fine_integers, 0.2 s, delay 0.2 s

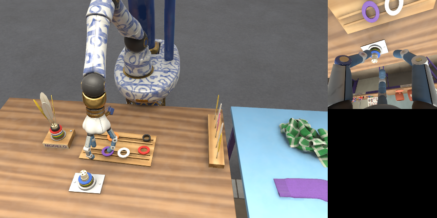R 603 -64 141, 26 -4 -97, 72 67 17, 59, tips 0 -37 147, 32 19 147, -33 18 146. Base. Camera 1155 207 885, -72 -5 -69, -7 100 1
60342,-6446,14052,11780,26332,1015,5862,0,-3731,14656,3224,1855,14682,-3258,1843,14627,0,0,0

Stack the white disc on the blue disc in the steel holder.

53803,-1069,10576,15723,26332,541,5886,0,-3735,14652,3190,1875,14674,-3199,1842,14620,-11,9,-1
